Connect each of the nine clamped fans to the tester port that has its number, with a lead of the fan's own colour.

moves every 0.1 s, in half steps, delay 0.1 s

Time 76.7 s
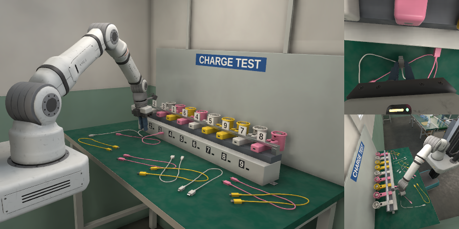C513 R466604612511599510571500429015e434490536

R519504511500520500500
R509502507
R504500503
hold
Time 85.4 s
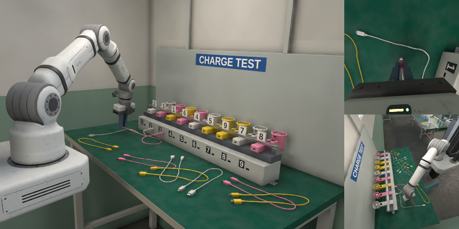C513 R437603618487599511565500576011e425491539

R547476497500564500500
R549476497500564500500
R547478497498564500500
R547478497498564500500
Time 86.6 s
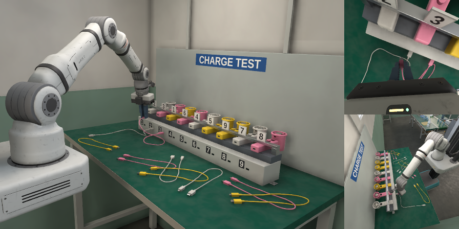C513 R466589616508599514587500451011e433484533

R540486504500552500500
R535492509500542500500
R527500512500528500500
R519500511500518500500
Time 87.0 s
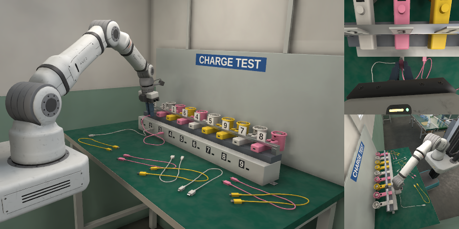C513 R475586617512599511565500424011e436487533

R509502505
R504500503
hold
hold
hold
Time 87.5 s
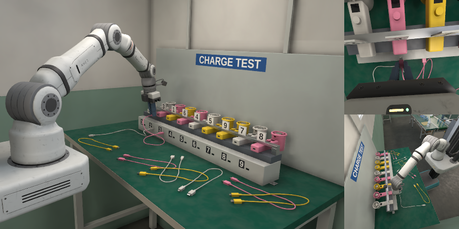C513 R476587619513599510561500421011e437490535

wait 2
R504500503
R507500505498502498500
R507500507
R507500507
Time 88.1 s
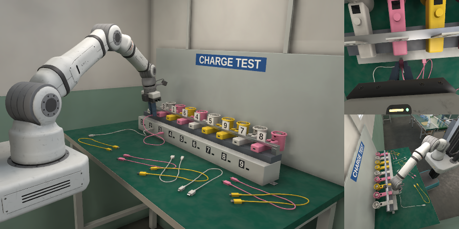C513 R477587619513599509561499420011e437491535

R509498505
R509500505502500498500
R511498508
R516498512503500496500
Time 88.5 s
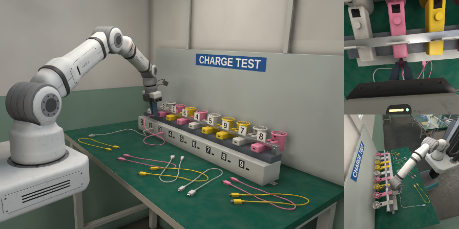C513 R478587620513599509560499420011e437493536

R520498515
R522498517505500495500
R522498517
hold
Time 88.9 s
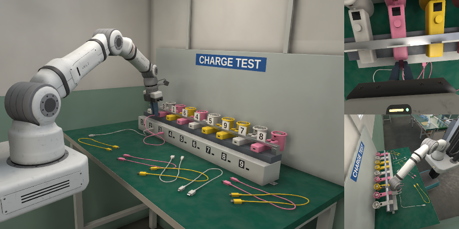C513 R479587621514599508560498420011e438495537

hold
R511498508505500497500
R505498505504500499500
R502498500502500500500
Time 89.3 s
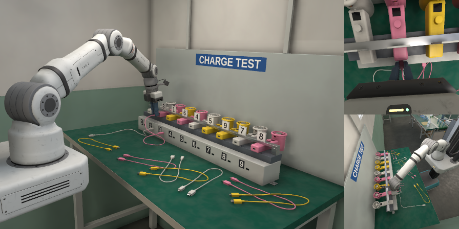C513 R479587621514599508560498420011e438495537

R498498500
hold
hold
R498498498500500500515
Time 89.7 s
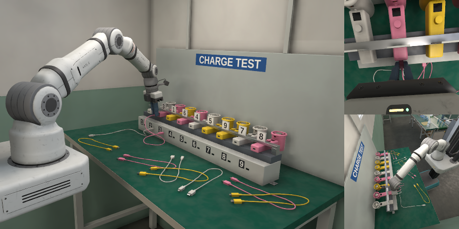C513 R479587621514599509560499420011e438494536

hold
hold
hold
R500498500500500500504
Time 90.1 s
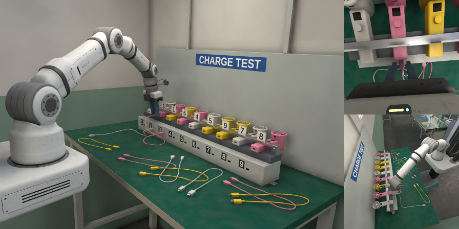C513 R479587621514599509560499420026e438493536

R496484497
R491472493500502500500
R479474477500512500500
R465488461500524500500
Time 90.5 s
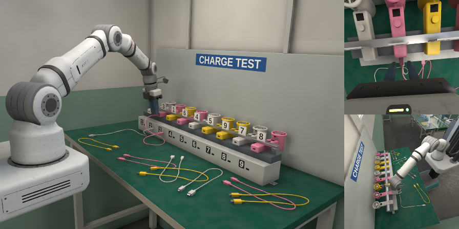C513 R478584620514599509560499420030e437491535

R450506442500538500500
R440518429500546500500
R433526420500552502500
R431528417500554502500
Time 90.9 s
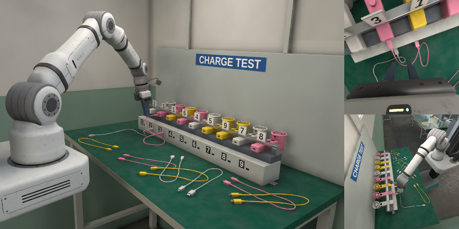C513 R467585607516599505535499406030e432480530

R431532417500556500500
R431534417500556500500
R431538417500556500500
R433540420500556502500
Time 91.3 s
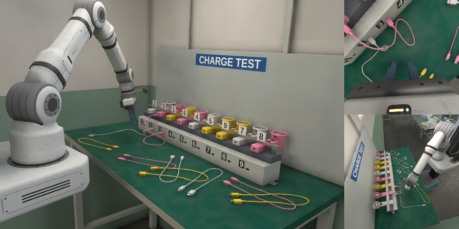C513 R453592590517599499495500400030e425471525

R436540424500554502500
R441536429500552500500
R452534441500544500500
R464532456500534500500
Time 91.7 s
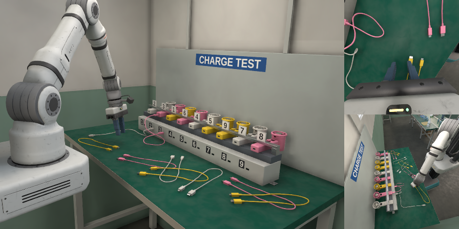C513 R441599576516599494463500407030e419468523

R479530477500524500500
R493524491500516500500
R500514498500508502500
hold
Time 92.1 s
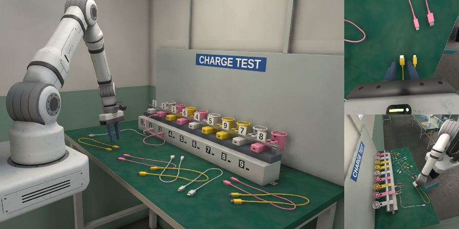C513 R436605570515598491445501417030e417469525

R500500500
hold
hold
R498510500500502500500
R498520500
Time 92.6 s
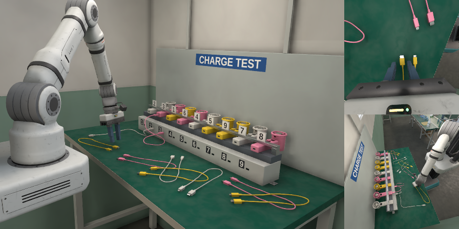C513 R436606570514599491444500417030e418470525

R498530500500502500500
R498532502500502500500
R498528500
R498520500
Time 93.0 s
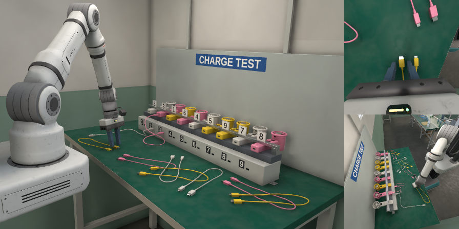C513 R436612570514599490443500418030e418473529

R500510500
hold
hold
R500504500500500500470
hold
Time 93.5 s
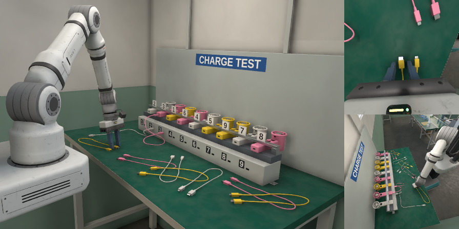C513 R436614570514599490443500418030e418475530

hold
hold
hold
hold
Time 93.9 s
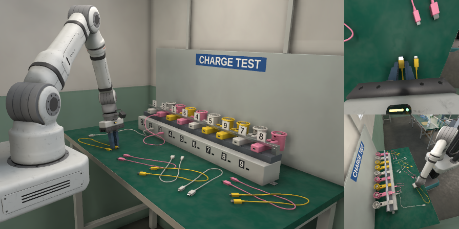C513 R435614570513599490443499418015e418475530

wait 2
R502492502500496498500
R504478503500490498500
R501458506500480500500
R504444515500472500500
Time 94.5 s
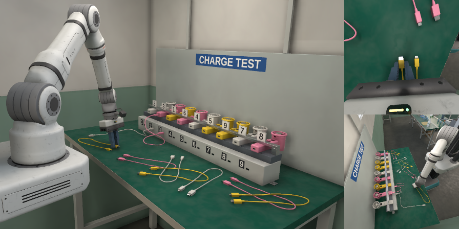C513 R436613570514598490445500417015e418474529

R512444540500466500500
R521450568500462500500
R526456587500458500500
R527458593500456500500
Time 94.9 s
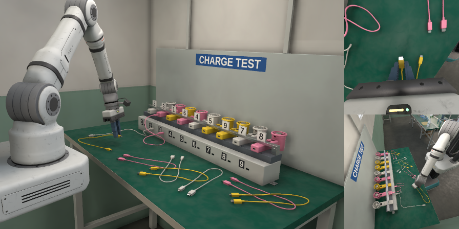C513 R438601578516599494467500406015e418470525

R527458593502456500500
R527458593502456500500
R529468595500454500500
R529484597500452500500
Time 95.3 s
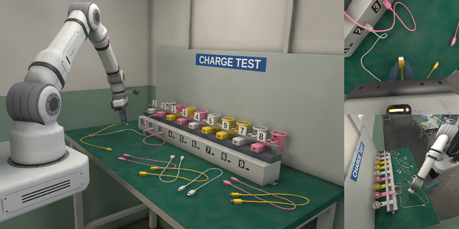C513 R443593595517599499494500400015e419474529

R527516595500452500500
R526540589502454500500
R525556580502456500500
R524558570502460498500
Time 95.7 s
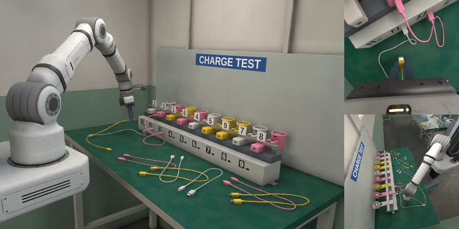C513 R450594617515599504531499405015e423487537

R524548556502464498500
R524534544502470500500
R520518527500476500500
R516508514500484500500
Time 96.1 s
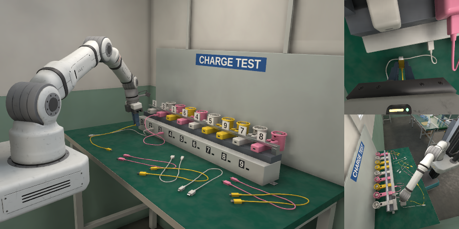C513 R454603629514599508553500415015e426503544

R507500507
R504500503502498500500
hold
hold
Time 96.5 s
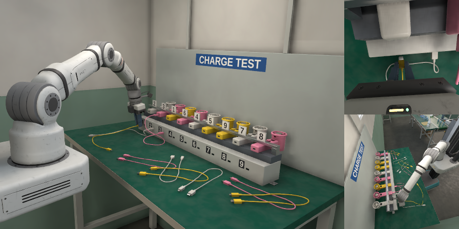C513 R457605632513599510561500421015e428506545

hold
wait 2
R504498501496500499500
R508498503494500499500
R509500505
